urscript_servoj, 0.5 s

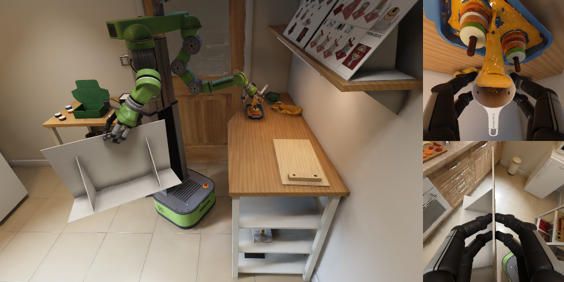R joints 37 18 92 5 78 141 -87, 363 -625 1236, -44 -53 -72, -87 45 20, 0, tips 18 -6 145, 18 8 146, -18 8 146, -18 -5 146. L joints 32 -38 60 83 0 -81 -33, 410 508 984, 30 62 -73, -90 44 0, 54, tips 19 35 146, 18 -35 146, -18 -36 146, -18 36 146. Torso joints 808. Base. Camera 1091 -955 1662, -52 66 -55, 81 59 -5
servoj([0.6440, 0.3064, 1.6092, 0.0856, 1.3655, 2.4656, -1.5224]) # right
rq_move(255) # right
set_thumb([0.018, -0.006, 0.145]) # right
set_index([0.018, 0.008, 0.146]) # right
set_middle([-0.018, 0.008, 0.146]) # right
set_ring([-0.018, -0.005, 0.146]) # right
servoj([0.5513, -0.6657, 1.0529, 1.4519, -0.0066, -1.4148, -0.5751]) # left
rq_move(146) # left
set_thumb([0.019, 0.035, 0.146]) # left
set_index([0.018, -0.035, 0.146]) # left
set_middle([-0.018, -0.036, 0.146]) # left
set_ring([-0.018, 0.036, 0.146]) # left
set_torso([0.808])
set_base([0.000, 0.000, 0.0000])

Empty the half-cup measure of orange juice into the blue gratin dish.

servoj([0.6432, 0.3074, 1.6102, 0.0840, 1.3635, 2.4671, -1.5236]) # right
set_thumb([0.018, 0.007, 0.139]) # right
set_index([0.019, -0.016, 0.132]) # right
set_middle([-0.018, -0.015, 0.133]) # right
set_ring([-0.017, 0.013, 0.137]) # right
servoj([0.4610, -0.7263, 0.9008, 1.5487, -0.3820, -1.1203, -0.4305]) # left
rq_move(175) # left
set_thumb([0.018, 0.022, 0.144]) # left
set_index([0.018, -0.018, 0.142]) # left
set_middle([-0.018, -0.017, 0.142]) # left
set_ring([-0.018, 0.017, 0.142]) # left
